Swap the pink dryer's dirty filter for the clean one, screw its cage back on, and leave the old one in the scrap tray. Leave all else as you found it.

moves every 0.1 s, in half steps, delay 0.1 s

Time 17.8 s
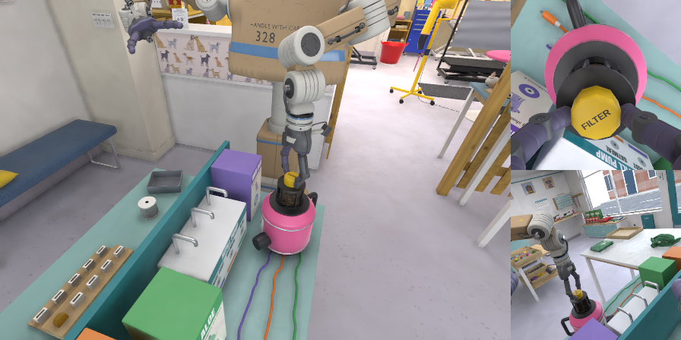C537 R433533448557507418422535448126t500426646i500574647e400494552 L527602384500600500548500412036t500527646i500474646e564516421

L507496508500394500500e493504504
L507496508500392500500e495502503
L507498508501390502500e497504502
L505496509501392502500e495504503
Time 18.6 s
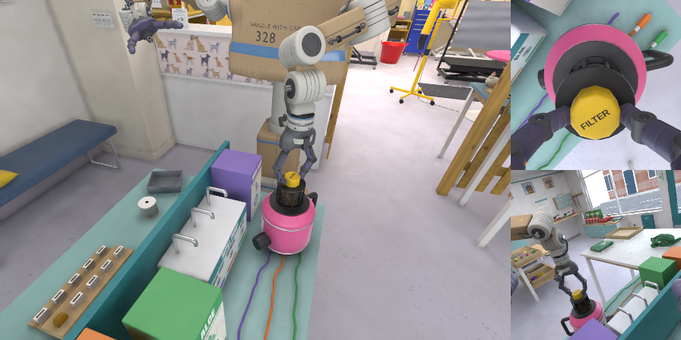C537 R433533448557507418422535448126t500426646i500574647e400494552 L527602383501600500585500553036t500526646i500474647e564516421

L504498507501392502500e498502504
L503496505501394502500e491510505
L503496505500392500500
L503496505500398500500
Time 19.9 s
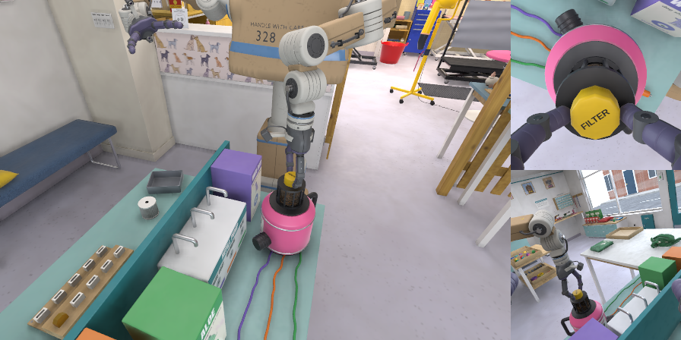C537 R433533448557507418422535448126t500426646i500574647e400494552 L527602384500600500487500599041t500528646i500472647e562519422

L503498505500588500500e505484497
L507496503500602500500t500502500
L507496503500606500500
L507498503501608502500
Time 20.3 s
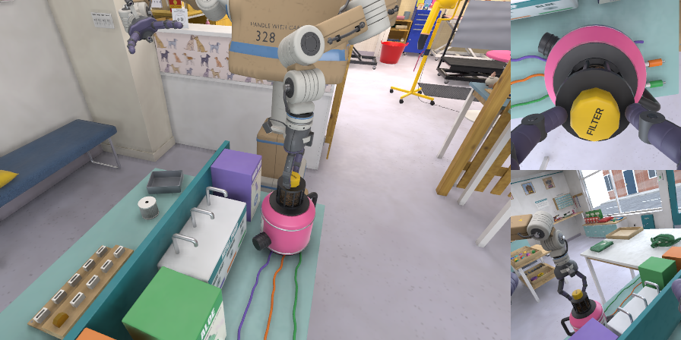C537 R433533448557507418422535448126t500426646i500574647e400494552 L527602384500600500550500587049t500533646i500468647e563516421

L505498504501606502500
L505496504500606500500
L504496502500606500500e492496502
L504498502500608500500
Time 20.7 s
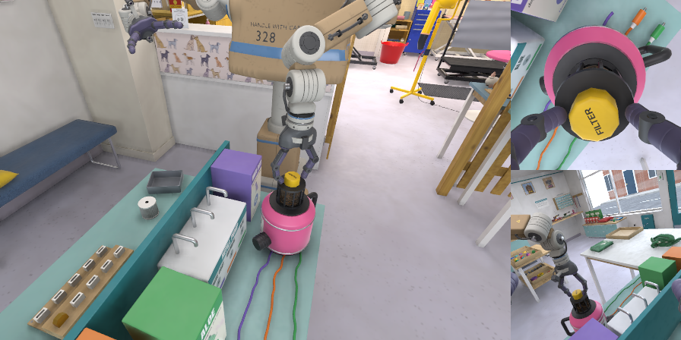C537 R433533448557507418422535448126t500426646i500574647e400494552 L527602384500600500594500534049t500533646i500467647e565512421

L505498504500606500500e495502503
L505496504500604500500e495504503
L504498502500604500500e492506502
L504498502500604500500e492504502
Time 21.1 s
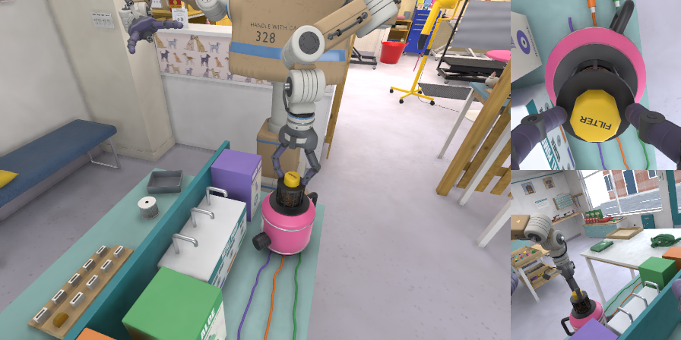C537 R433533448557507418422535448126t500426646i500574647e400494552 L527602384500600500585500447049t500533646i500467647e565511421

L502498503500608500500e492504502
L502496503500606500500e494504501
L504496502500608500500e494504501
L505498504500608500500e496504500
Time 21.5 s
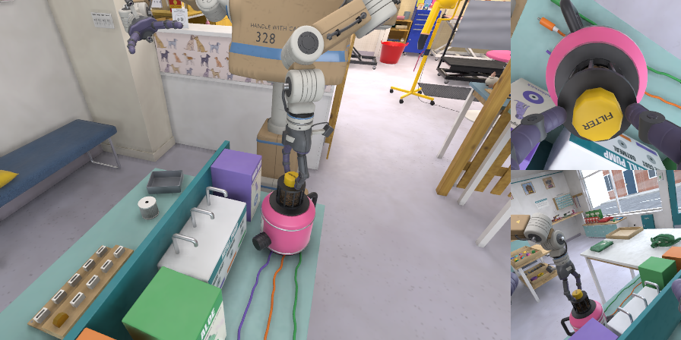C537 R433533448557507418422535448126t500426646i500574647e400494553 L527602384501600500519500402049t500533646i500467647e564511421

L504498502501604502500e495500503
L504498502501606502500e495504503
L504496502498608501500e498504501
L505498504498608501500e499504503
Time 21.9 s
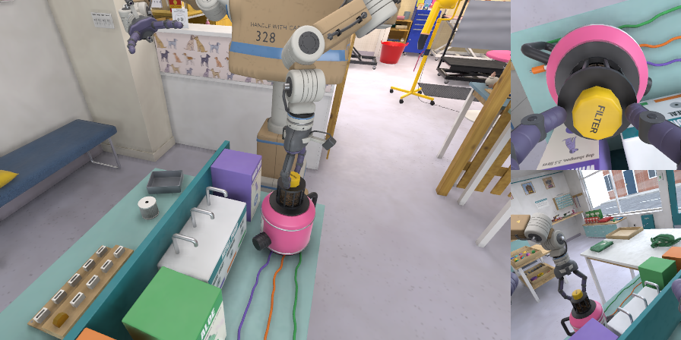C537 R433533448557507418422535448126t500426646i500574647e400494552 L527602384500600500443500418049t500533646i500467647e564511421

L505498504500608500500e494506501
L504496502500604500500
L504498502500602500500t500495500i500506500e494498501
L504498502500580500500e492506502
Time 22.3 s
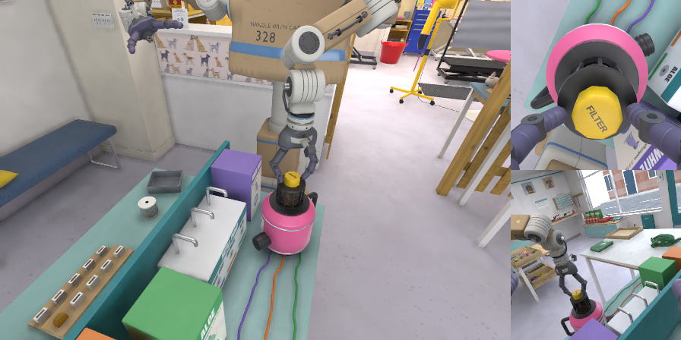C537 R433533448557507418422535448126t500426646i500574647e400494552 L527602384500600500401500485049t500533646i500468647e565511421

L504498502500552500500t500494500i500506500
L504496502500528500500t500494500i500506500
L505498504500512500500t500498499i500502499
L505498504498502501500t500493498i500511497
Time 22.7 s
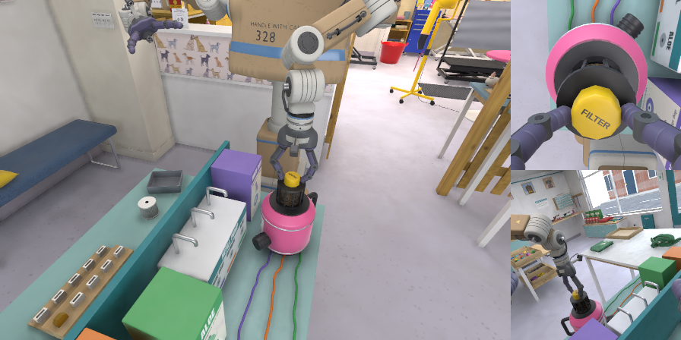C537 R433533448557507418422535448126t500426646i500574647e400494552 L527602384501600500402500519039t500528647i500473647e564511421

L504496502498490501500t500487495i500520493
L504496502501454502500t500482494i500525491
L504496502500416500500t500488497i500517495
L504496502500398500500t500488497
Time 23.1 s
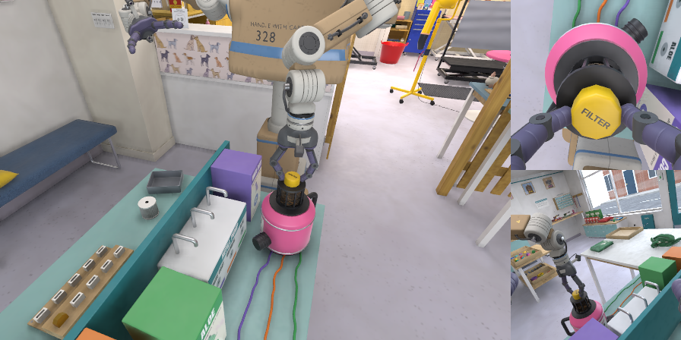C537 R433533448557507418422535448126t500426646i500574647e400494552 L527602384500600500400500505036t500527646i500475646e565511421

L504496502500394500500t500487496i500518494
L505496501500392500500t500486496i500519494
L507496503500396500500t500485495i500522492e493512504
L507496503500396500500t500483494i500524491e497502502
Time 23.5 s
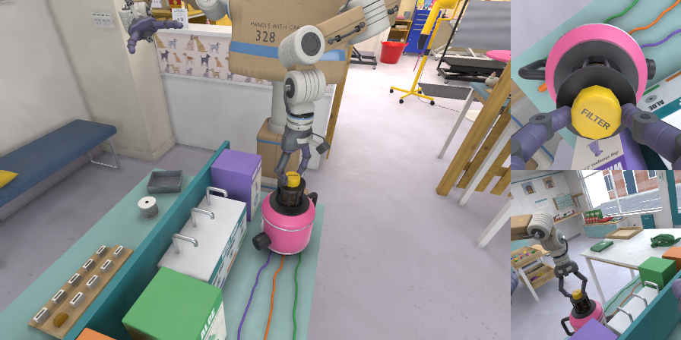C537 R433533448557507418422535448126t500426646i500574647e400494552 L527602384500600500426500433036t500527646i500475646e563516421

L507496503499396498500
L507496503499394498500e491498505
L508496505500396500500
L508496505500396500500e495500503
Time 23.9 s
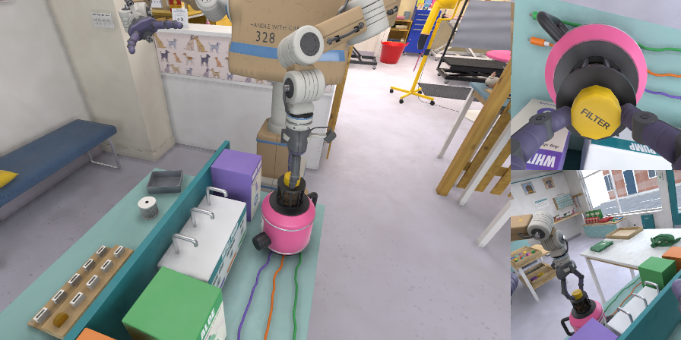C537 R433533448557507418422535448126t500426646i500574647e400494552 L527602384500600500506500400036t500527646i500475646e563516422

L508496505500394500500e493502504
L509496507500396500500e497504502
L509496507500394500500e498502504
L507496508500394500500e498498504
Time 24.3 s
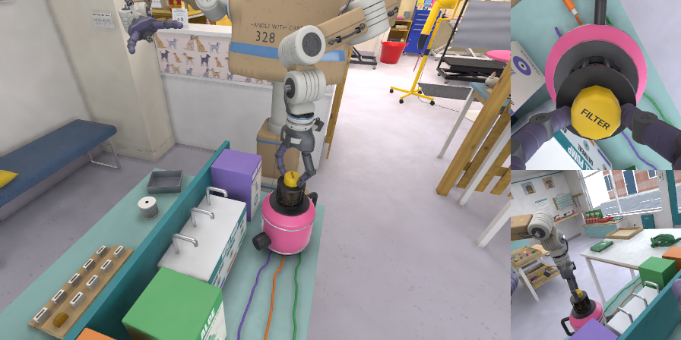C537 R433533448557507418422535448126t500426646i500574647e400494552 L527602383500600500576500435036t500527646i500475646e564516421

L507496508500396500500e495502503
L507496508500394500500e491506505
L505496509502394499500e490500506
Re495506496 L505496509500396500500e493502504
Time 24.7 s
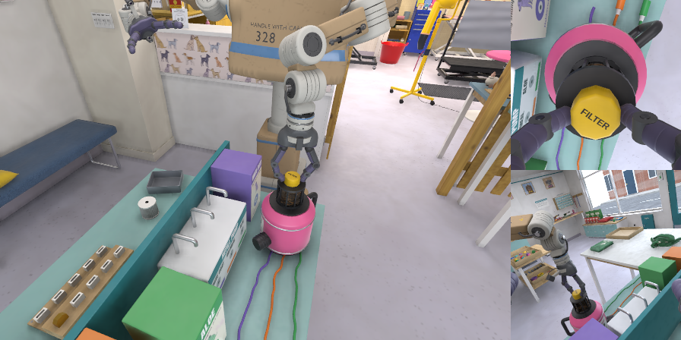C537 R433533448557507418422535448126t500426646i500574647e400494553 L527602383500600500600500508036t500527646i500475646e564516421

L505494509500394500500e491502505
L505496509501398502500e495502503
L502496508501396502500e495504503
L502496508500396500500e491500505
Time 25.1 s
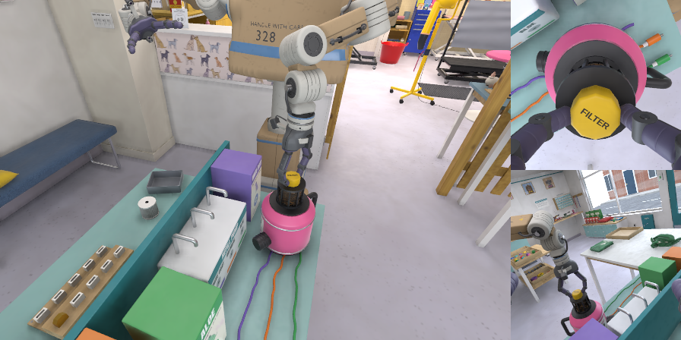C537 R433533448557507418422535448126t500426646i500574647e400494552 L527602383500600500564500577036t500526646i500474646e564516421

L502494508500396500500e490506506
L501496506501398502500e488512507
L501496506501402502500
L501496506500438500500
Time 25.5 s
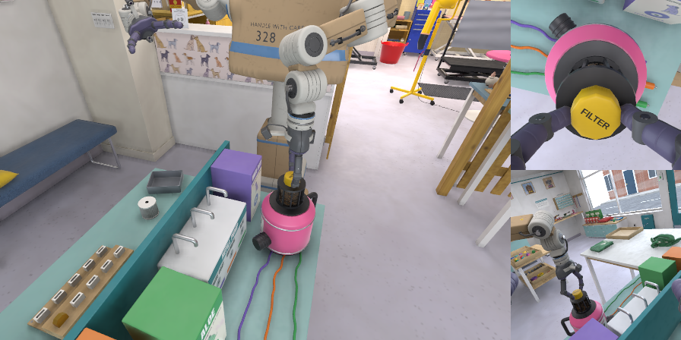C537 R433533448557507418422535448126t500426646i500574647e400494553 L527602384500600500490500600036t500527646i500475646e563517421

hold
hold
L505498504500500500500
hold
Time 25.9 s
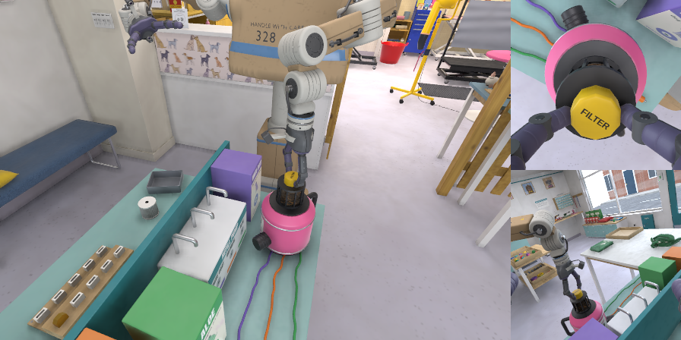C537 R433533448557507418422535448126t500426646i500574647e400494552 L527602384501600500472500596036t500526646i500475646e562518422

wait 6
Lt500485495i500523492
L503496505t500493498i500511497
L503496505501504502500t500501500i500500501
L501496506501510502500t500502500i500498500
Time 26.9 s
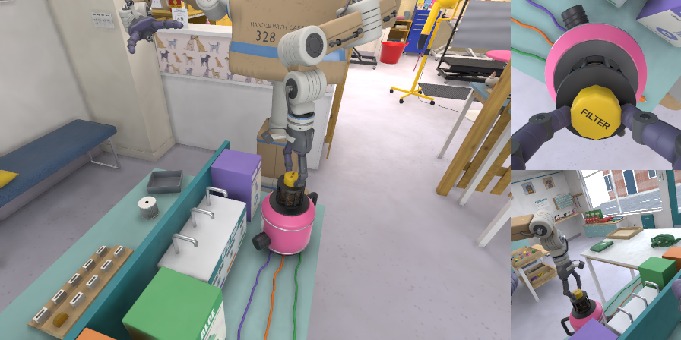C537 R433533448557507418422535448126t500426646i500574647e400494552 L527602384501600500472500596036t500527646i500474646e561518422

L503496505498520501500t500504500i500496500
L503496505498554501500t500505500i500495499
L505496504500588500500t500503500i500495499
L507498503500600500500i500497500
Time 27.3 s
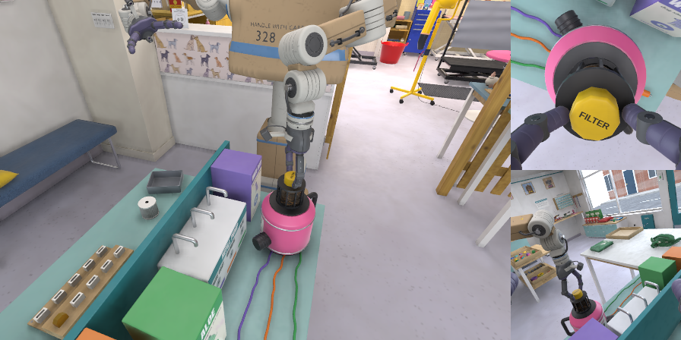C537 R433533448557507418422535448126t500426646i500574647e400494552 L527602384500600500486500599044t500530646i500471647e563517421

L505498504500606500500i500499500
L505496504500604500500
L505498504500604500500e500480500
L504498502500604500500
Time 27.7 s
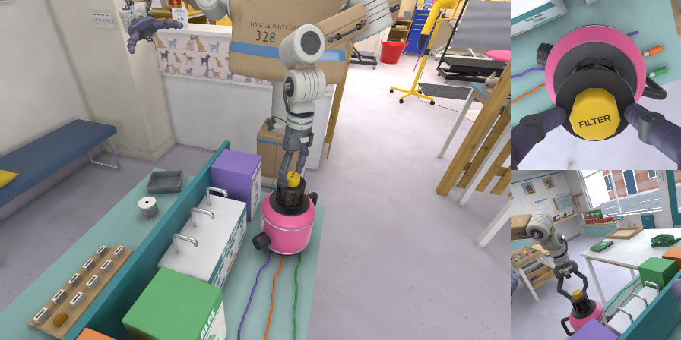C537 R433533448557507418422535448126t500426646i500574647e400494552 L527602384500600500566500575049t500532646i500467646e564514421

L505496504500606500500e497492502
L505496504501602502500
L504498502500604500500e495502503
L504498502500606500500e491508505
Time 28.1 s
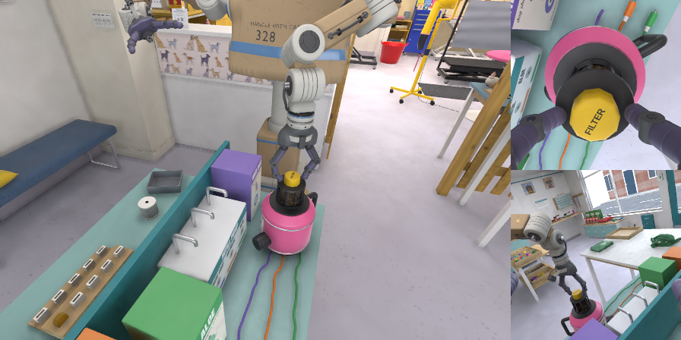C537 R433533448557507418422535448126t500426646i500574647e400494552 L527602384500600500600500506049t500532646i500467646e565511421

L502498503500606500500e492508502
L504496502500602500500e491506505
L505498504500604500500
L505498504500604500500e495500503
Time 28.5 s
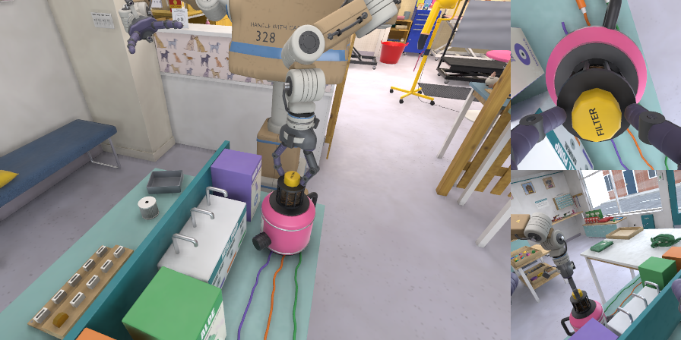C537 R433533448557507418422535448126t500426646i500574647e400494552 L527602384500600500574500432049t500532646i500467646e565511421

L504496502500604500500e492506502
L504498502500604500500e492506502
L504498502500606500500e494504501
L504498502500606500500e494504501
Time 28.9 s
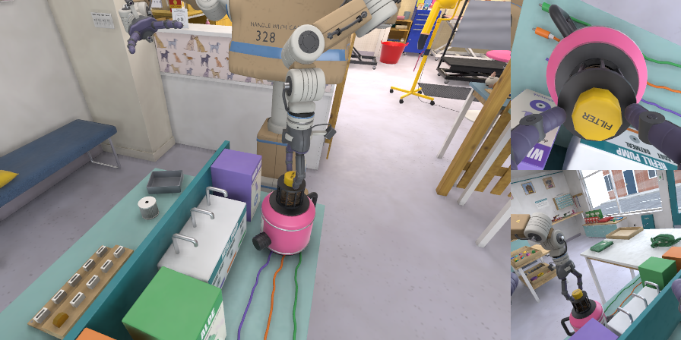C537 R433533448557507418422535448126t500426646i500574647e400494552 L527602384500600500504500400049t500532646i500467646e564511421

L502496503500604500500e494504501
L504496502498604501500e498504501
L505498504501598502500
L505498501500560500500
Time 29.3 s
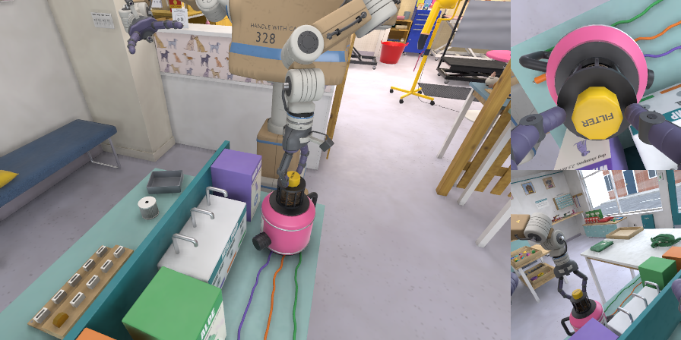C537 R433533448557507418422535448126t500426646i500574647e400494553 L527602384501600500439500421049t500532646i500467646e565511421

L502498503500522500500
hold
Lt500496500i500504500
hold
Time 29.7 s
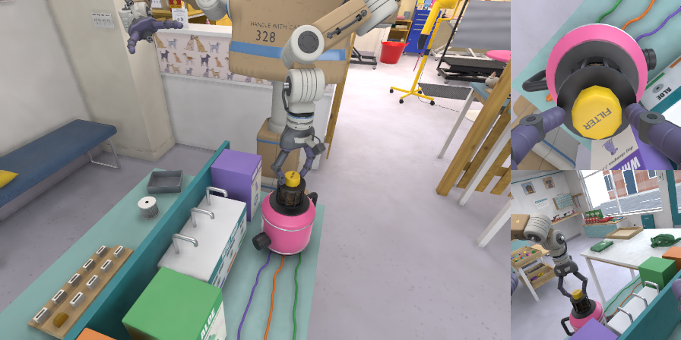C537 R433533448557507418422535448126t500426646i500574647e400494552 L527602384500600500414500449049t500532646i500467646e564510421

Lt500496500i500505500
Lt500496500i500504500
Lt500501500i500504500
Li500504500
L507498503t500496499i500505499
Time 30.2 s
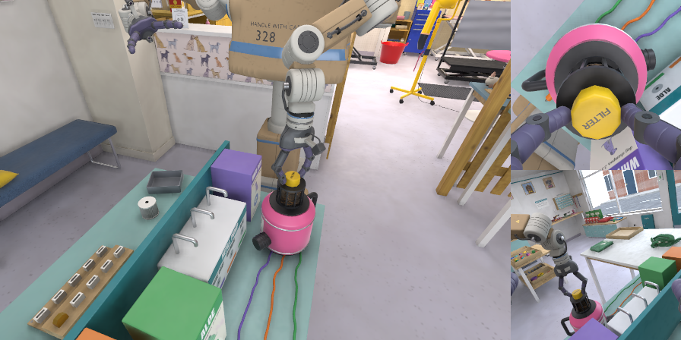C537 R433533448557507418422535448126t500426646i500574647e400494552 L527602384500600500414500448040t500529646i500472646e564510421

Lt500488497i500514496
Lt500482495i500522492
Li500523492
L505496504500494500500t500483495i500523492
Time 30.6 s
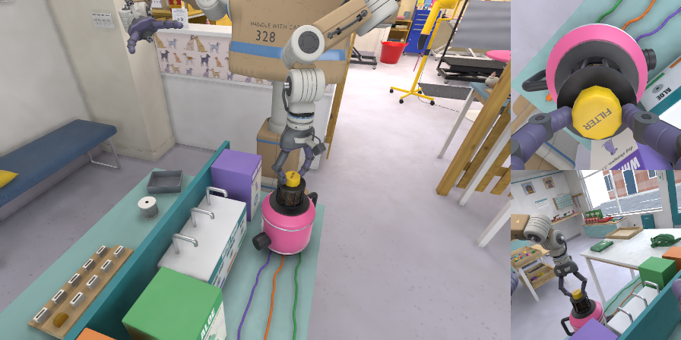C537 R432533448557507418422535448126t500426646i500574647e400494552 L527602384500600500414500448036t500527646i500475646e565510421

L504496502500458500500
L504496502498420501500t500483495
L505496504498404501500t500488497i500516495
L507496503500402500500t500490497i500514496
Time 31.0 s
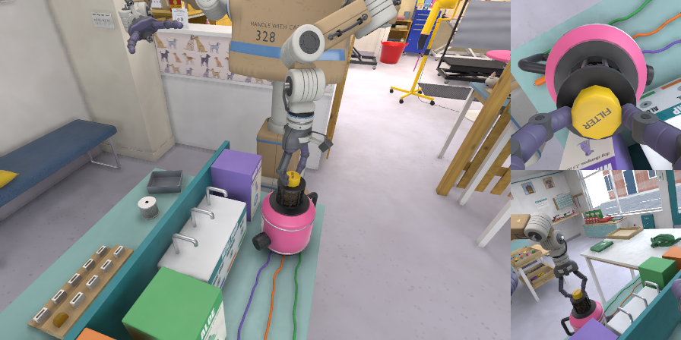C537 R433533448557507418422535448126t500426646i500574647e400494552 L527602384500600500442499419036t500527646i500475646e565512421

L507496503502402499500t500492499i500510498
L507498503500400500500t500490498i500513497
L507498503500402500500t500489497i500516495e491508505
L508498505500400500500t500487496i500518494e493502504
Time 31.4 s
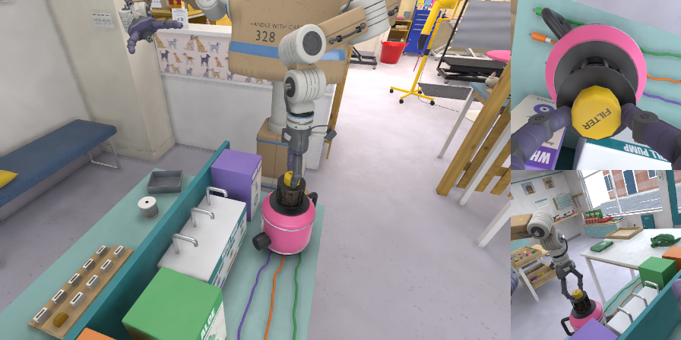C537 R432533448557507418422535448126t500426646i500574647e400494552 L527602384500600500512500401037t500527646i500474646e564516421

L506498506500400500500t500486495i500521493e495502503
L506498506500400500500t500484495i500523492e496500505
L506496506500400500500t500483495i500524492e493502504
L506496506500400500500e491502505
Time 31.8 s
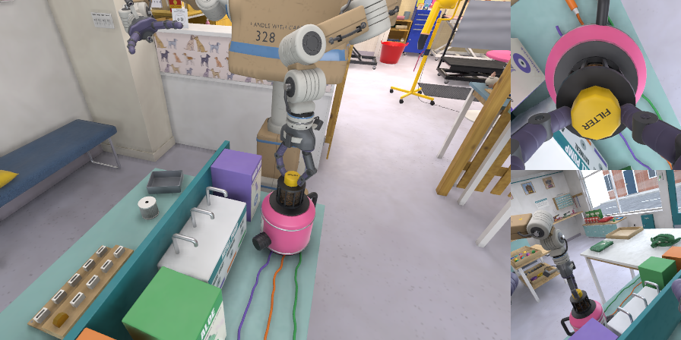C537 R433533448557507418422535448126t500426646i500574647e400494552 L527601383500600500578500437036t500527646i500474646e564516421

L507498508502402499500e490498506
L507496508500400500500e493504504
L504496507500402500500e491502505
L504498507501400502500e496500505
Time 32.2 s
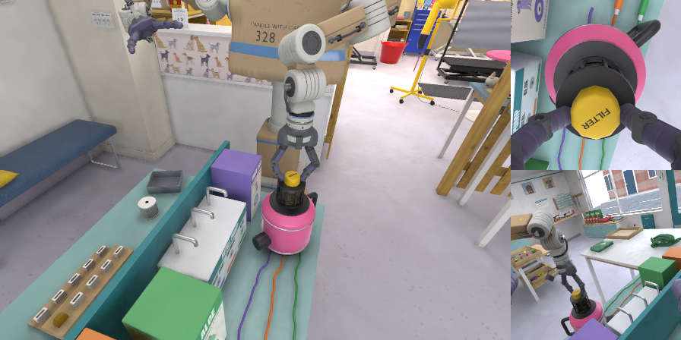C537 R433533448557507418422535448126t500426646i500574647e400494553 L527601383500600500600500507036t500526646i500474646e564516421

L505496509500402500500e493504504
L504498507500400500500e491504505
L502498508500402500500e490502503
L504496507501408502500e497504502
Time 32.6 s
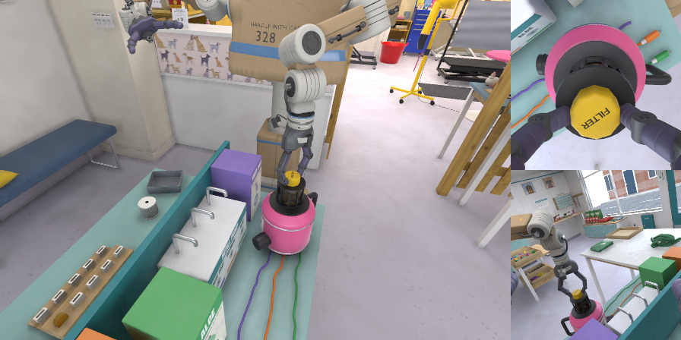C537 R433533448557507418422535448126t500426646i500574647e400494553 L527601384500600500568500573036t500526646i500474646e564515421

L505494504501442502500e498500504
L505490504500478500500
L503490505t500487496i500521493
Lt500492498i500514496
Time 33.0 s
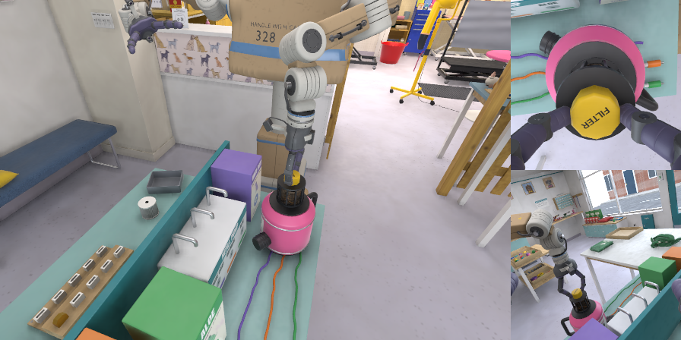C537 R433533448557507418422535448126t500426646i500574647e400494552 L527600384500600500538500592036t500526646i500474646e564515421

Lt500494498i500512497
L505496504
R505498501502500499500t500505500i500494500 L505494504i500512497
R512504497511502487500t500512500i500488500 L505480504
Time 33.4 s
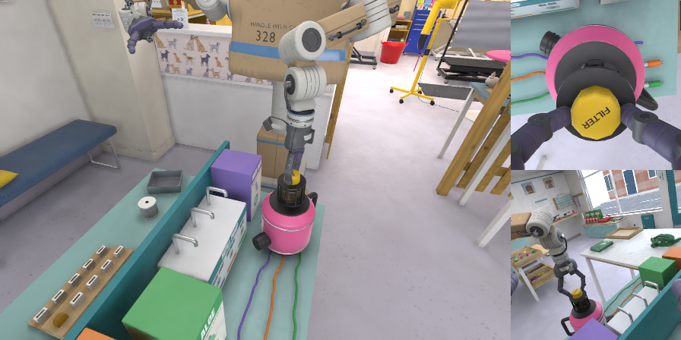C537 R433533448557507418422535448126t500426646i500573647e400494552 L527600384500600500539500592037t500527646i500474646e564515421

R521510492521502473500t500511500i500489500 L505460504
R532518483537504457500t500509499i500490499 L505436504e502454503
R542526477549508442500t500507500i500489500 L508418505e504436507
R550532475558510430500t500506500i500489500 L517406506t500491498i500514496e511430507
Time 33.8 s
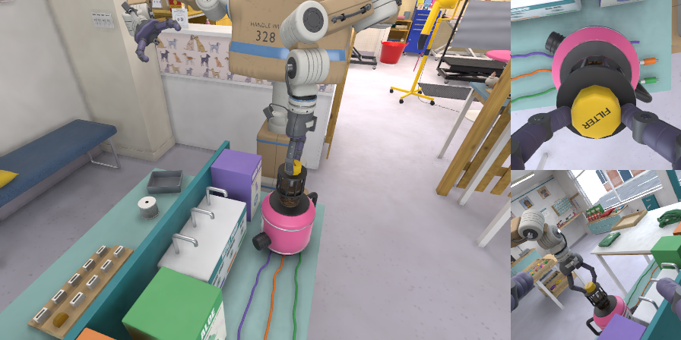C537 R436536445557509419430557457105t500439646i500560647e398496551 L527592384500600500539500592037t500527646i500474646e565509421

R553534473562512425500t500506500i500488500 L535410507500502500500t500489497i500516495e532430502
R554534470564514424500t500507500i500496500 L570440507500506500500t500487496i500519494e572444487
R554534470565516426500t500507500i500496500 L601478509503508501500t500486496i500521493e605466477
R554534470565518426500t500507500 L612496512503508501500t500484495i500523492e611482480
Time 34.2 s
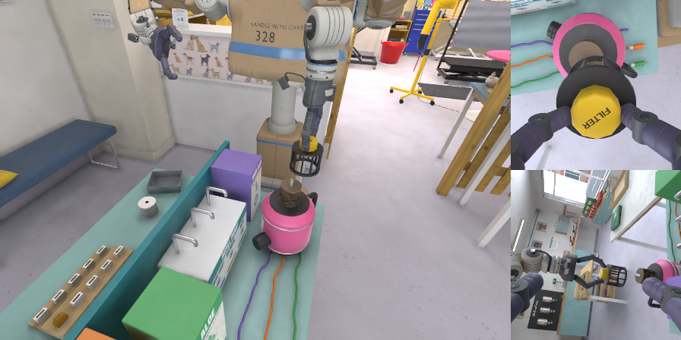C537 R448545438557516420479598505083t500448646i500548647e394506544 L537575385500600499541501591036t500527646i500474646e576494420

R554534470566520423500i500485499 L614498511500508500500i500524492e608488489
R551536472564520424500t500500499i500498500 L607498511500508500500t500484495e597492498
R549536473565522426500t500499500i500499500 L596498512502508499500
R551536472567526425500t500501500i500506500 L575496509502506499500
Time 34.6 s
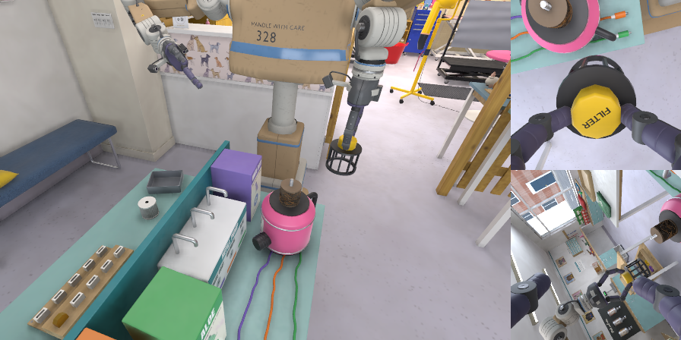C537 R460554431557523421537579549071t500453646i500541647e391522535 L561575387499600499547501588036t500527646i500475646e601490418

R552534471563526427500 L551498507502504499500t500485496i500521493
R554534470565528426500 L526498505t500484495i500524492
R551534472564530429500i500501500 L508498502
R549534473563530430500
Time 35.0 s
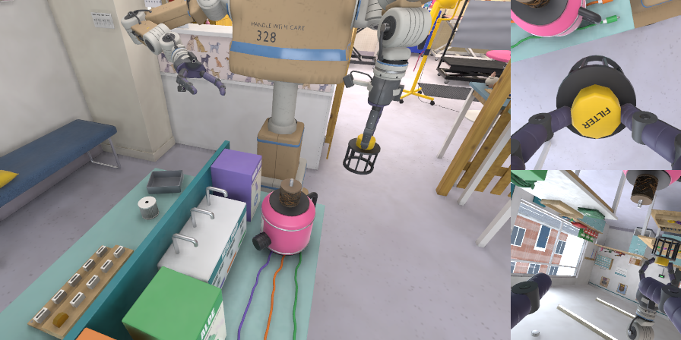C537 R470561425556529423574525563074t500454646i500545647e393538522 L570575388500600500549500587036t500527646i500474646e611490419

R551534472563532430500
R552536471563534430500
R552536471563536430500e535538434
R552536471563540430500
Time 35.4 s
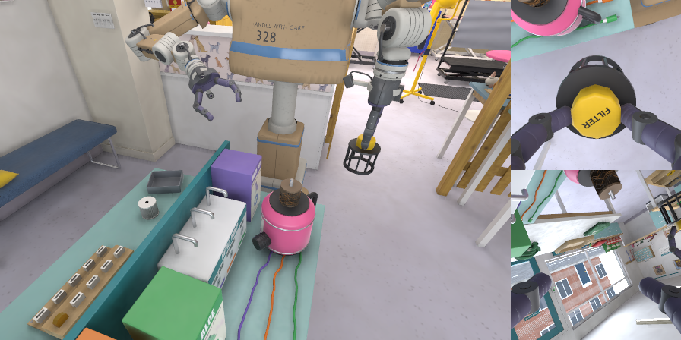C537 R482571417555537425579449534074t500454646i500545647e399549508 L570575387500600500549500587036t500527646i500475646e611490419

R552534471564540431500
R551534472562540432500
R551534472562544432500
R551536472562546432500
